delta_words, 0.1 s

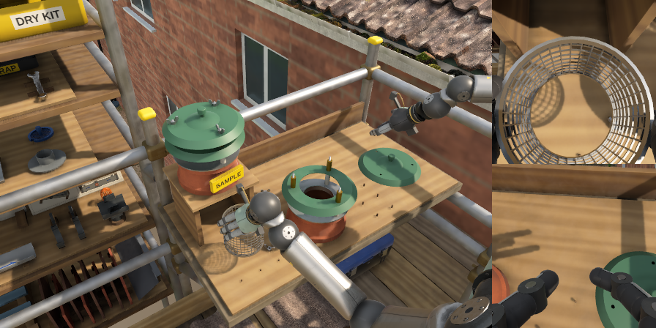R 432 779 1123, -48 70 52, 74 0 67, 27, tips 0 -23 145, 23 103 129, 0 22 147, -23 102 129. L -36 869 786, -25 81 52, 90 0 43, 120, tips 0 71 145, 23 -67 147, 0 -67 146, -23 -64 147. Base. Camera 1052, -2 63 77, 100 4 0

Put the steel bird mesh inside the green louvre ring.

R right 0 open 1t500499500i500501499m500500500r500501500 L right 33 up 38 away 6 ccw 3 close 15t500490503i500505502m500506502r500505501 B500500500
